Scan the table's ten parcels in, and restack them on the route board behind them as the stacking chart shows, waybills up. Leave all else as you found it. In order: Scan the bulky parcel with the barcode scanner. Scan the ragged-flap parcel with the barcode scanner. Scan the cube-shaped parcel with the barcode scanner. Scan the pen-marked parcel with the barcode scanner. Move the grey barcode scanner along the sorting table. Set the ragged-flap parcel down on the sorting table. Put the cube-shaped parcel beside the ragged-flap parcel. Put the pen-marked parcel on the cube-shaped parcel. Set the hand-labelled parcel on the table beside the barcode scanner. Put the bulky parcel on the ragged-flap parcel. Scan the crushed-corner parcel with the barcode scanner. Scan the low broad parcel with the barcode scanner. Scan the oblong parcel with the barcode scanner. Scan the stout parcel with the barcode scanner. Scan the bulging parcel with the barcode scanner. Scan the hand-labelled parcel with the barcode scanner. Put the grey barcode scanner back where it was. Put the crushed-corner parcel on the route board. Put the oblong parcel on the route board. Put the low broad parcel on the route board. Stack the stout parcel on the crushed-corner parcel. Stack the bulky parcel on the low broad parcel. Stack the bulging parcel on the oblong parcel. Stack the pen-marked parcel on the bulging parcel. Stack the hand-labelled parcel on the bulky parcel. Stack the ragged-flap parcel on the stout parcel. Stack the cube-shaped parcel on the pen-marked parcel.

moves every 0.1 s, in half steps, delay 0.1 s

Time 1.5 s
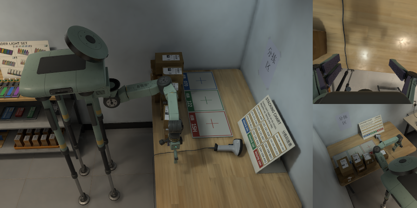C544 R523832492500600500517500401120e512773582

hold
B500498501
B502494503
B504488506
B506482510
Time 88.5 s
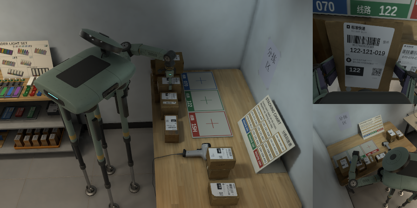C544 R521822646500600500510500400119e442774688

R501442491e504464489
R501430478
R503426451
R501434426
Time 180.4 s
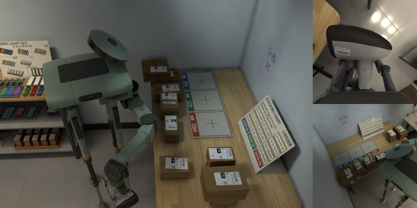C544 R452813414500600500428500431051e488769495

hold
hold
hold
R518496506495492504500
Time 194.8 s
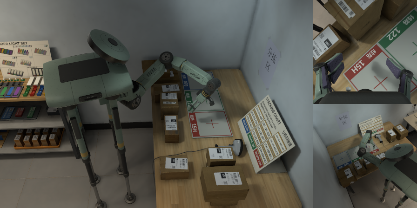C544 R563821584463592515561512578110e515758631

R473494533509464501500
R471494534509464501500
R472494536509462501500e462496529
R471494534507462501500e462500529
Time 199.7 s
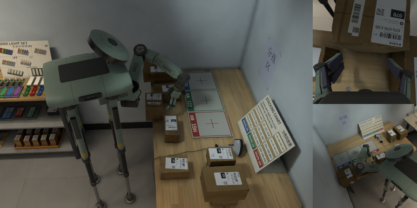C544 R518831604458591498486496599110e470759656

R502406499
R500410500
R500428500
R500450500
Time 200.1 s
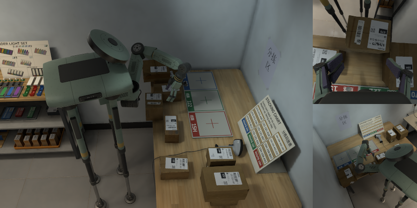C544 R518810604458591498486496599110e468755654

R500472500
hold
hold
hold
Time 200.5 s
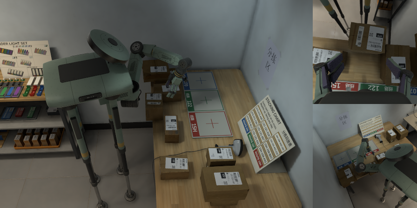C544 R518803604458591498486496599110e467752653

B500500503
B500500512
B501501525
B501501539
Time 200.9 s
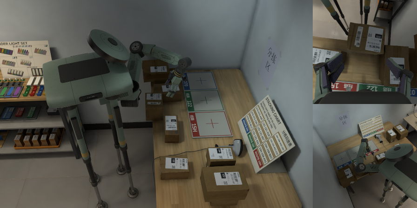C544 R517803607457590497484495599110e466752654

B501501551
B501501559
B501502565
B501502571
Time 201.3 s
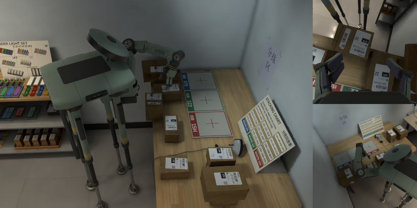C544 R507803625458590491469495595110e451752663

B501502572
B501502573
B501502570
B501502563
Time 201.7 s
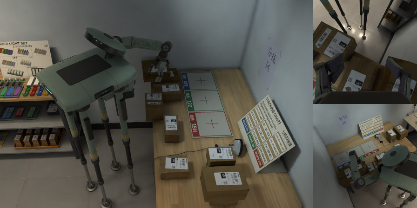C544 R490803648462590482449496586110e427752672

B501501555
B501501545
R500500500 B501501533
B500501519
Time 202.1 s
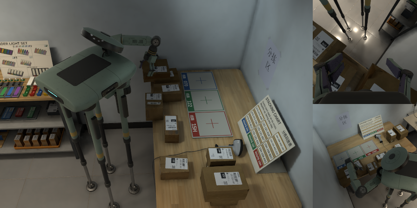C544 R475803661465591476436496577110e407752675

hold
hold
hold
hold
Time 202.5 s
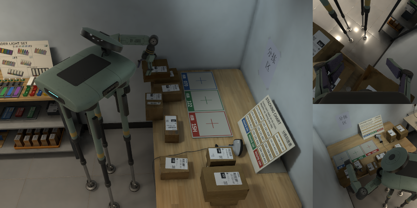C544 R472803663465591475435496575110e403752675

hold
R523506497504494500460
R550514494508486499460e541506519
R575522492511478500460e562516532
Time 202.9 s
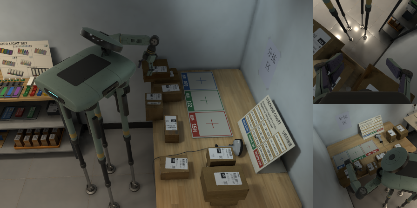C544 R475804662466591476432494573107e405752676

R590526492513472499460e576520535
R596526490516472497460e581520531
R599528488516470497460e586512522
R602528489516470497465e587520521
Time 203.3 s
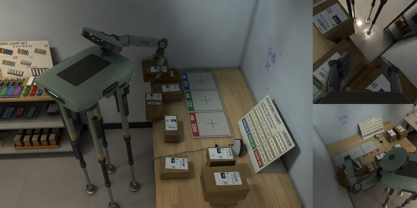C544 R495810660471593479419488558075e420755683

R600528490515470496500e586516513
R600528490515470496500e586502502
R600526490516470497500e589508499
R600526490518472497500e590524501
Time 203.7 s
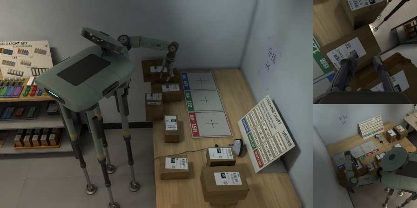C544 R516816658476596484408483536044e440758685

R598530491516472497500e588518493
R600528490516470497500e587502480
R597526489517470495500e585502475
R596526490515472496500e583504471
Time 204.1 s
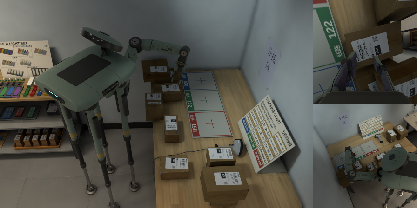C544 R538822655479597491403481513044e460761683

R593526493515472496500e582506467
R576522494514478496500
R554516494510484498500
R528506499
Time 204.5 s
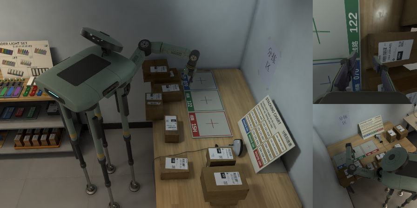C544 R556827653482598497402482494044e477762676

R509502501
hold
R500500500
R500504500
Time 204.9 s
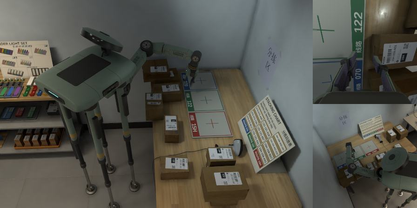C544 R558827653482598498402482492044e481763674

R498524501
R498546501500498500500
R497562499
R496566500
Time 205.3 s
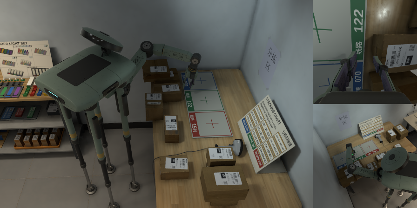C544 R557834653482598498402482491044e481765675

R487558499
R480540498
R469522498
R463508496
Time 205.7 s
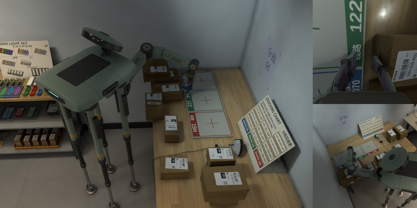C544 R553846653482598498402482491044e478770678

R461502495
R462502497500500500500
R460502498
R460502498
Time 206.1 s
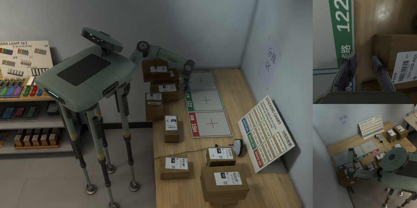C544 R546846652483598498402483491044e473768681

R462502497
R466502497
R479502496
R493502499
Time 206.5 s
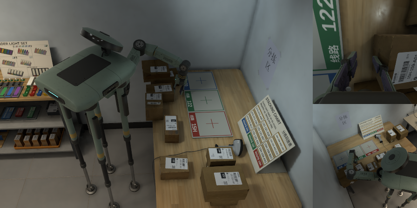C544 R538846651483598498402483491044e467766683

hold
hold
R512480502
R523456503e512492493
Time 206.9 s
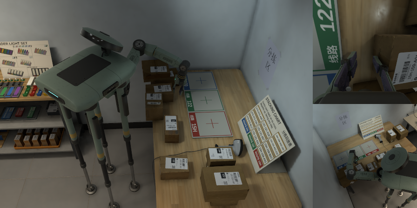C544 R538846651482598498402482491044e466766683

R521426504e506498498
R511412511e495490498
R513434546e493490499
R521470585500498500500e499504503
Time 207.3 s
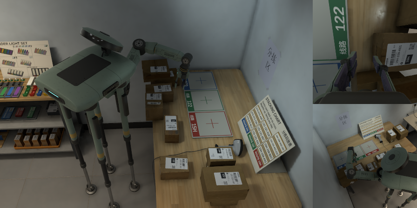C544 R542830654483599498402483491044e467764682

R528498606
R528508610
R528510610502498499500
R529512607
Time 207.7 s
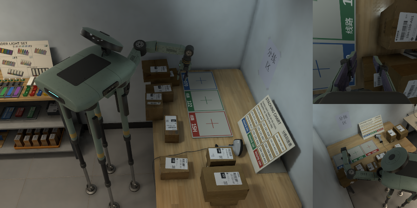C544 R548829676483598497402482490044e468767683

R529512607502498499500e537514489
R528510606
R523506588
R516506563
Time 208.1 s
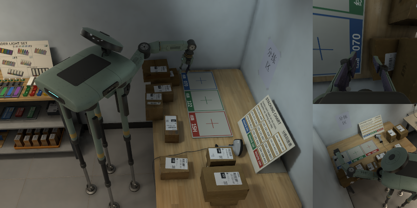C544 R554831698483598496402482488044e475771680

R510504535
hold
hold
R500500500503498501500
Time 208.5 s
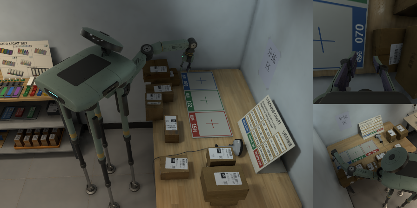C544 R556832704483598497402483488044e480774679

hold
hold
hold
hold
R498524501
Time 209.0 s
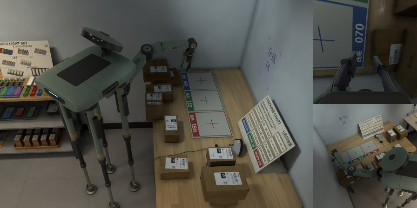C544 R556832704482598498402482487044e480773678

R498548501
R498564501
R495564498
R486548497
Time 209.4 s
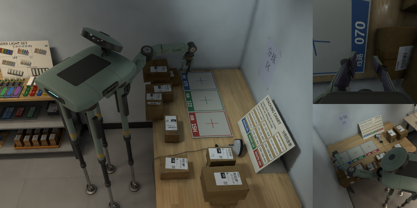C544 R555842704482598498402482487044e480777680

R475532498
R468516496
R465506495499500498500
R461504495
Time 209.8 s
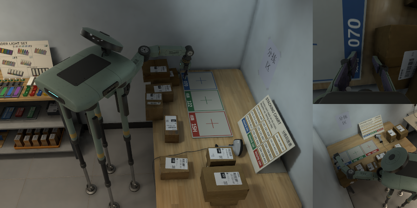C544 R549848703483599498402483488044e472779684

R462504497
R462502497
R461502495
R461502495
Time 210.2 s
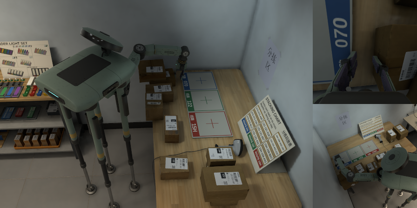C544 R542849703483599498402483488044e465778686

R463502496
R478502499
hold
hold
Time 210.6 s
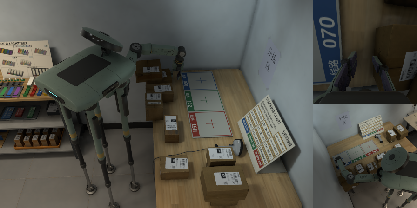C544 R536849702483599498402483488044e459776688

R512486502
R523466503
R520436502
R507414501
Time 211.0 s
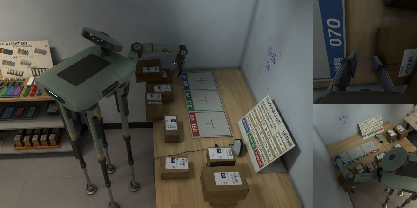C544 R540842702483599497402483488044e462773687

R500402500
R500400500
R502400499
R502402499
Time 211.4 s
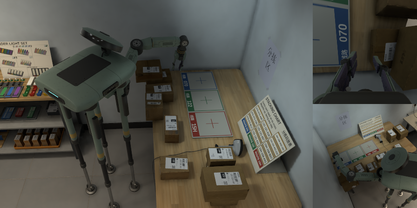C544 R540823703483599498402483487044e462766684

R500404500
R500410500
R500424500
R500446500
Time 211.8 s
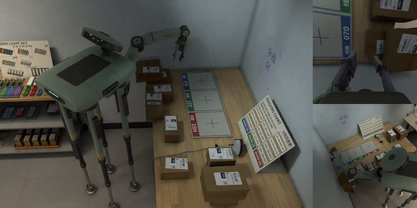C544 R540802702483599498402483487044e464757680

R501474502
R500492500
R500502500
hold
hold
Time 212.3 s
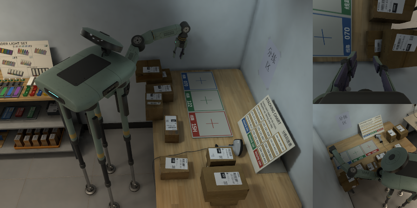C544 R540797702483599498402483488044e465754678

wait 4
B496499503
B485496512
R500498500 B470493524
B457489534
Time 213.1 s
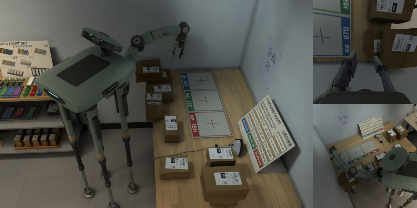C544 R537798702483598497403482486044e463755677

R498496496 B450487540
B449487541
B455488536
B468492526
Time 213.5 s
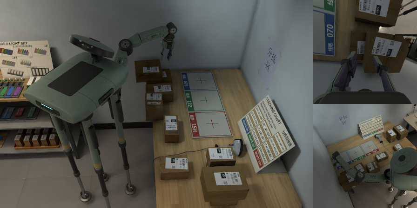C544 R508797696484599495405483474044e436755660

B484496514
hold
hold
hold
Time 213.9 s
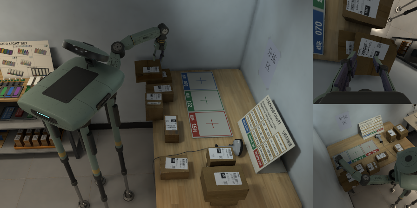C544 R500797694484599495406483470044e432755656

hold
hold
hold
R485500500502500490540
